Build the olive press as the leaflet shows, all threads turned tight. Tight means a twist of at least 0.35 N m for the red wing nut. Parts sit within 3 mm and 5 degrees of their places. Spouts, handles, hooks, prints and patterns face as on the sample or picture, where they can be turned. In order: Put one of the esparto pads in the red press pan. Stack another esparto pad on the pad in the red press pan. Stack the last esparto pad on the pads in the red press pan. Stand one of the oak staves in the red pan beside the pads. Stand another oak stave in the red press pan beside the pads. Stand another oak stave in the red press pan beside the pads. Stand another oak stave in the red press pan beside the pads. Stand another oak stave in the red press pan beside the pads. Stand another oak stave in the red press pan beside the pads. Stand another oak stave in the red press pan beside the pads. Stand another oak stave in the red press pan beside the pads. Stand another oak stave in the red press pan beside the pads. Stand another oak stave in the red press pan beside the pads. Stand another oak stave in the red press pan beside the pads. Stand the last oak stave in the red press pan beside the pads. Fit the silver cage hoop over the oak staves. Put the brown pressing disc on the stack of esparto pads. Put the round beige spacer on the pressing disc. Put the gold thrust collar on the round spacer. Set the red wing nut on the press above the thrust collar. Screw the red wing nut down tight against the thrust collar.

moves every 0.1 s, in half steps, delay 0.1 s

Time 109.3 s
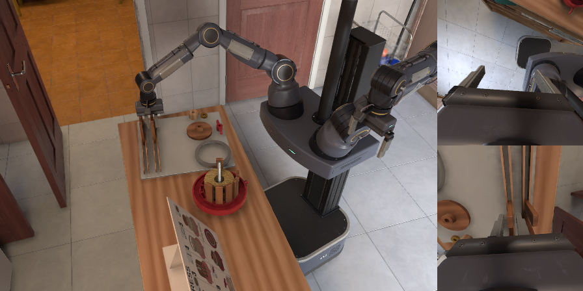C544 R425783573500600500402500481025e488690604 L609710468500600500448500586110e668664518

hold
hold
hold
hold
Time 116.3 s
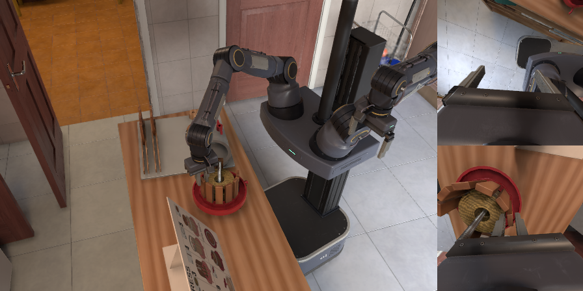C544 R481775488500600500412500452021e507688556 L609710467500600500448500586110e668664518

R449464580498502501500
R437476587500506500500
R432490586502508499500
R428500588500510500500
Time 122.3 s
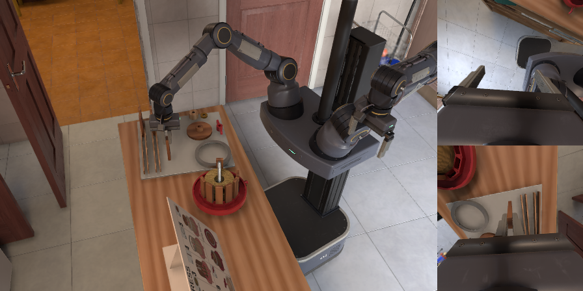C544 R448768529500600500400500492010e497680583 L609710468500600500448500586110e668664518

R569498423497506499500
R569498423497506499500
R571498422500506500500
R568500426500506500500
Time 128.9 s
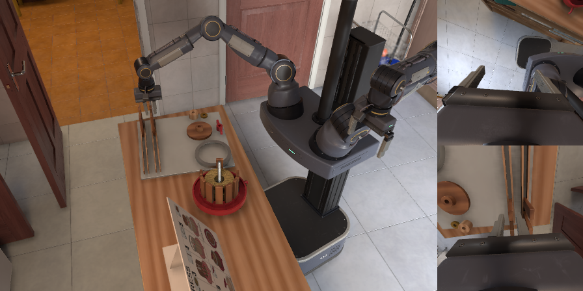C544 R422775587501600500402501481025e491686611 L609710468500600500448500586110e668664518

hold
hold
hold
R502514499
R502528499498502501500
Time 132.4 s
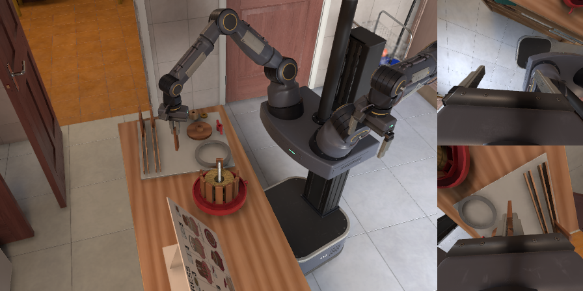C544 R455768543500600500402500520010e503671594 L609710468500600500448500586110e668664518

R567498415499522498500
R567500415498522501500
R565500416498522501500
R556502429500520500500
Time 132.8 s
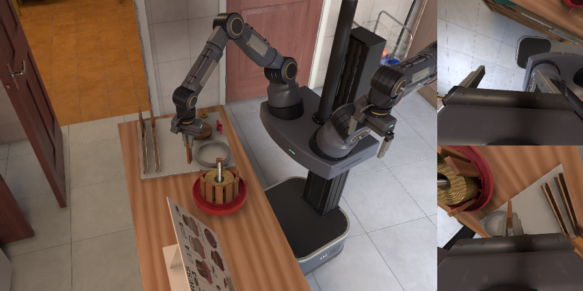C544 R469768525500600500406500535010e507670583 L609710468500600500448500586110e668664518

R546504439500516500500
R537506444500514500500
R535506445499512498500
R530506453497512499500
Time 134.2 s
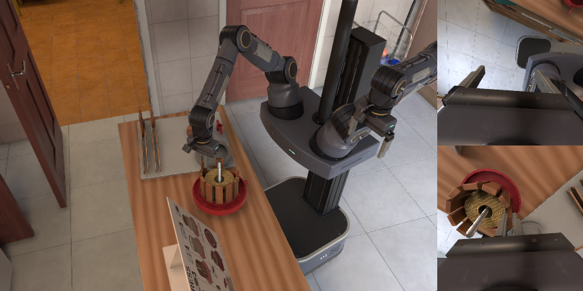C544 R483771504500600500414500552010e512673566 L609710468500600500448500586110e668664518

R499506503
R501508502
R501508502
R501508502
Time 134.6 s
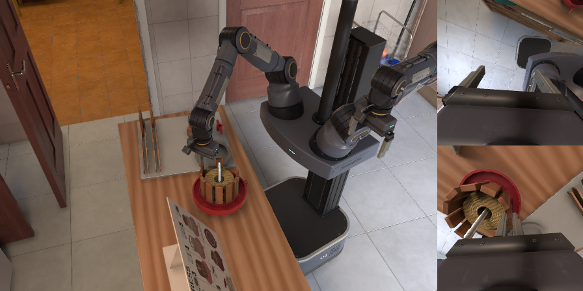C544 R483773504500600500414500552010e512674565 L609710468500600500448500586110e668664518

R501508502
R501508502
R501508502
R501508502
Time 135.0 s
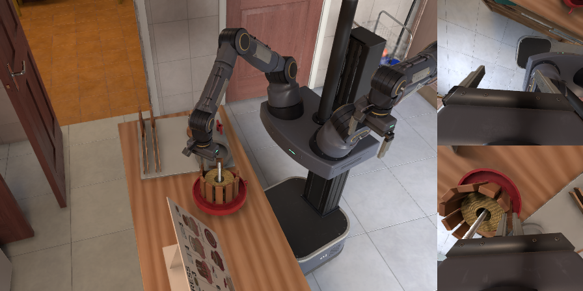C544 R483775503500600500414500552010e511675564 L609710468500600500448500586110e668664518

R501508502
R501506502
hold
hold
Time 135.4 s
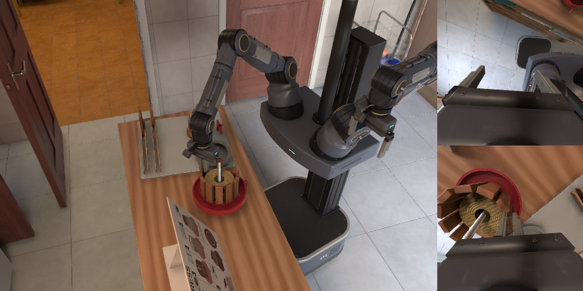C544 R483776503500600500414500552010e511676564 L609710468500600500448500586110e668664518

hold
R501498502500500500511
hold
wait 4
R502482503
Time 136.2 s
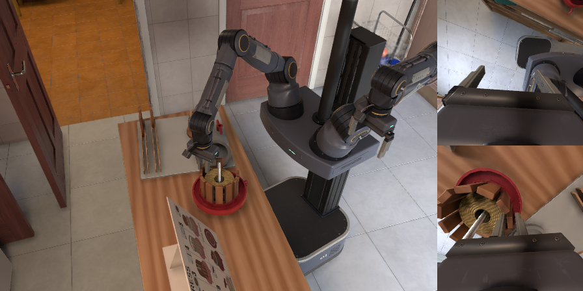C544 R483776503500600500414500552021e511676563 L609710468500600500448500586110e668664518

R502454503
R496430509498498501504
R486420520498496501500
R469438543500492500500
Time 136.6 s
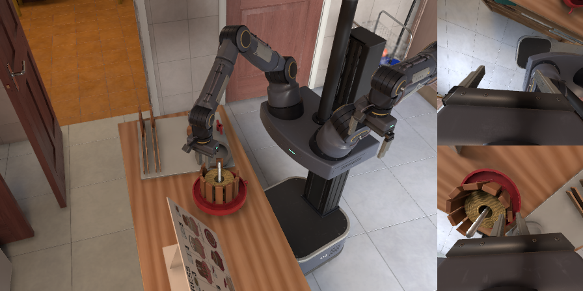C544 R483768504500600500414500551025e513672566 L609710468500600500448500586110e668664518

R451474567502486499500
R440502585502480499500
R438512589500480500500
R438510589500480500500
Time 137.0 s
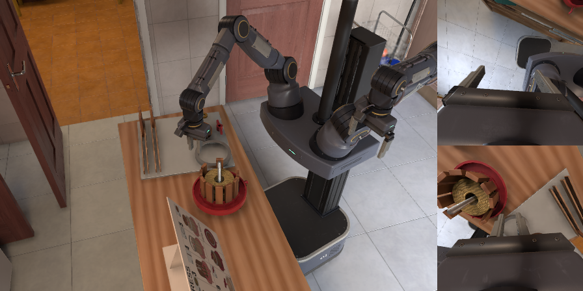C544 R473761516500600500409500542025e510669577 L609710468500600500448500586110e668664518

R436510590500480500500
R437510587500480500500
R437510587501480502500
R437510587501480502500
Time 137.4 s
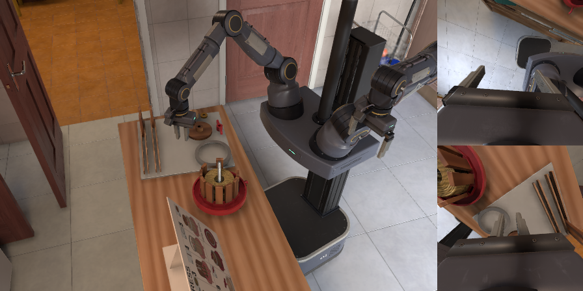C544 R460764535501600500404501529025e505669588 L609710468500600500448500586110e668664518

R437510587500480500500
R436510590500480500500
R439508586500480500500
R440508585500480500500
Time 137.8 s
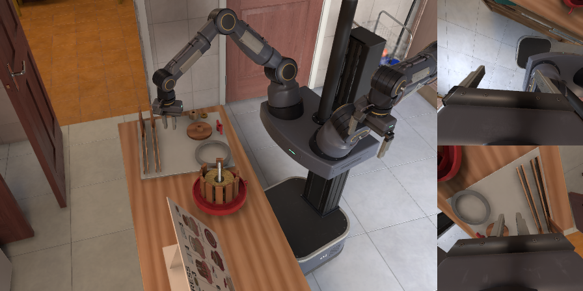C544 R446766554500600500401500514025e501672597 L609710468500600500448500586110e668664518

R438510589501480502500
R438512589501480502500
R436512585500480500500
R429514573500478500500
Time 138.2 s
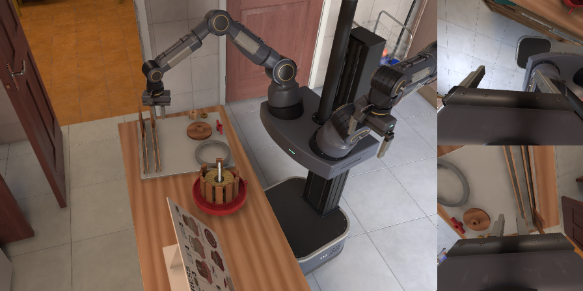C544 R433768572500600500400500499025e496678605 L609710468500600500448500586110e668664518

R418522554499478503500
R421524532499480503500
R434522510500486500500
R458516499501492502500
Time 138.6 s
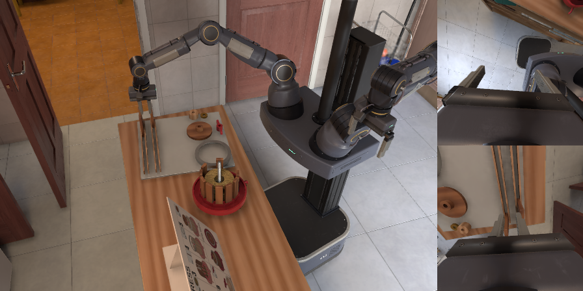C544 R416773585500600500401500483025e487691607 L609710468500600500448500586110e668664518

R484506496501496502500
hold
hold
R501498502
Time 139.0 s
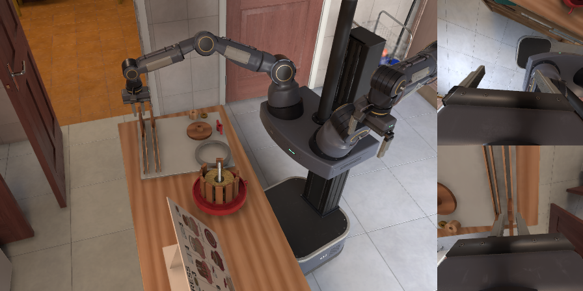C544 R410775584500600500402500479025e484699604 L609710468500600500448500586110e668664518

R501508502
R503522501500502500500
R503532501
R502532499498502501500
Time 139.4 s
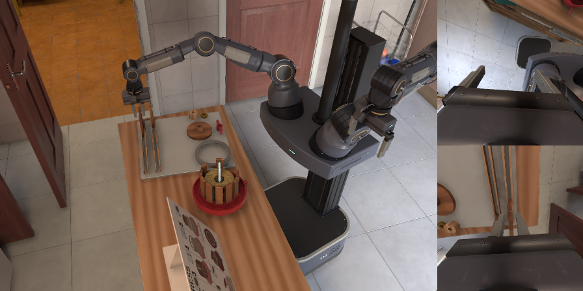C544 R410777584500600500402500480025e484700604 L609710468500600500448500586110e668664518

R503524501
R503512501
hold
hold
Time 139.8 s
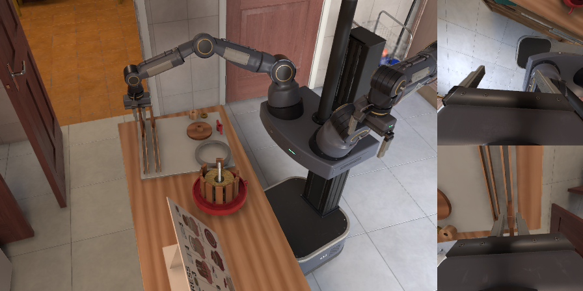C544 R410783584500600499402500481025e483702605 L609710468500600500448500586110e668664518

R500498500501500502475
hold
hold
R503498501
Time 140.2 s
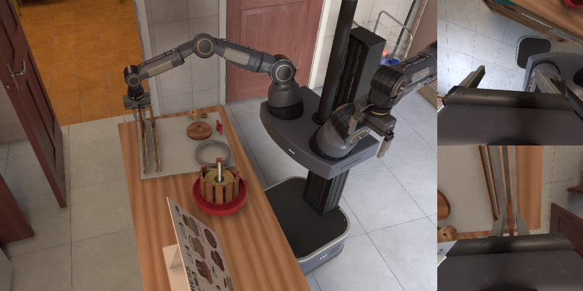C544 R410783584499600500402499481025e483702605 L609710468500600500448500586110e668664518

hold
hold
hold
hold
R503472501
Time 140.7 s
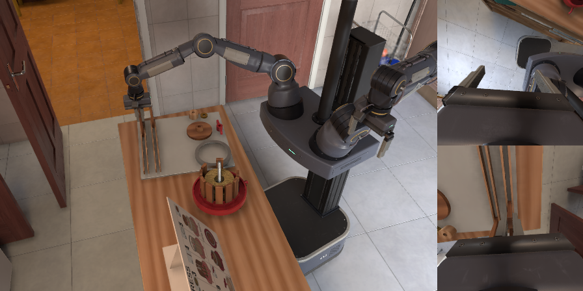C544 R410783584499600500402499481010e483701605 L609710468500600500448500586110e668664518

R503444501
R507430496
R515434489
R545458470501498497500
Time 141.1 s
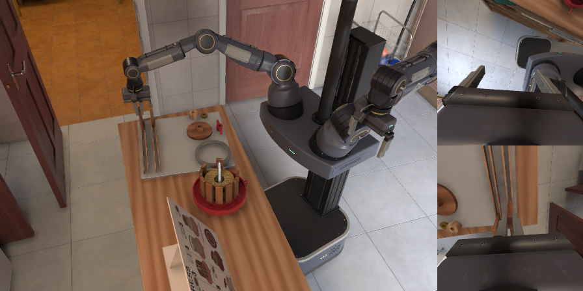C544 R411772584499600500402499481010e485697605 L609710468500600500448500586110e668664518

R576482452501494497500
R592494440500492500500
R594494439500492500500
R595496436500492500500
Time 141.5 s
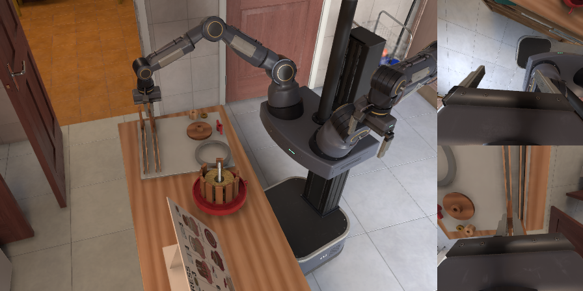C544 R426768573499600500403499477010e492684605 L609710468500600500448500586110e668664518

R591498438499492498500
R592496440499494498500e529464495
R594496439500494500500
R592496440500492500500
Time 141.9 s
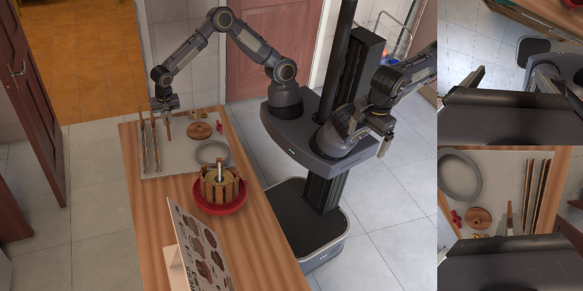C544 R446768559500600500404500472010e499673603 L609710468500600500448500586110e668664518

R593496437499492498500
R593496437499492498500
R592498440500492500500
R592498440500492500500
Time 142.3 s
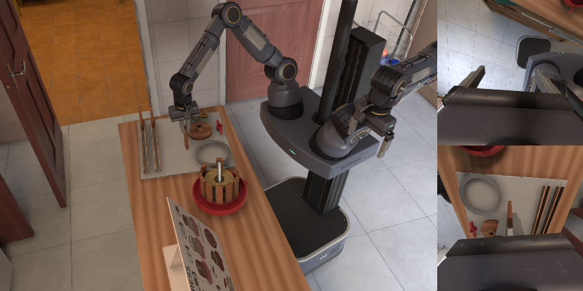C544 R465768546500600500406500466010e505668599 L609710468500600500448500586110e668664518

R592498440500494500500
R591498441499494498500
R592498440499492498500
R591498438500492500500
